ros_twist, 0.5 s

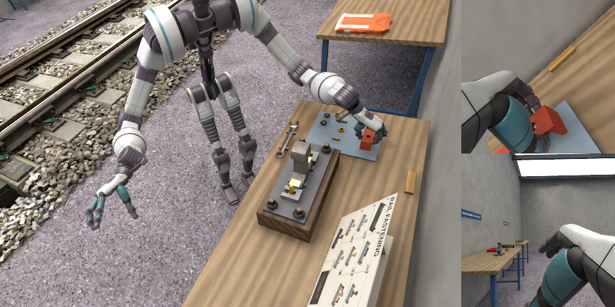R 613 -669 274, 77 -22 -60, 21 -79 57, 119, tips 21 -14 152, 30 130 154, 6 130 155. L 691 443 90, -9 15 -98, -83 -55 -1, 42, tips 22 -26 153, 30 -89 154, 6 -89 154. Base. Camera 1362 -418 1112, -67 20 -71, 44 88 -17

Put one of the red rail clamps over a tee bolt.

right_twist: {linear: {x: 0.000, y: 0.000, z: 0.000}, angular: {x: 0.00, y: 0.00, z: 0.00}}
right_gripper: {position: 0.119}
right_thumb: {thumb_x: 0.000, thumb_y: 0.000, thumb_z: 0.000}
right_index: {index_x: 0.000, index_y: 0.000, index_z: 0.000}
right_middle: {middle_x: 0.000, middle_y: 0.000, middle_z: 0.000}
left_twist: {linear: {x: -0.031, y: -0.030, z: 0.034}, angular: {x: -0.03, y: -0.02, z: 0.00}}
left_gripper: {position: 0.028}
left_thumb: {thumb_x: 0.000, thumb_y: 0.000, thumb_z: 0.000}
left_index: {index_x: 0.000, index_y: 0.000, index_z: 0.000}
left_middle: {middle_x: 0.000, middle_y: 0.000, middle_z: 0.000}
cmd_vel: {linear: {x: 0.000, y: 0.000}, angular: {z: 0.000}}
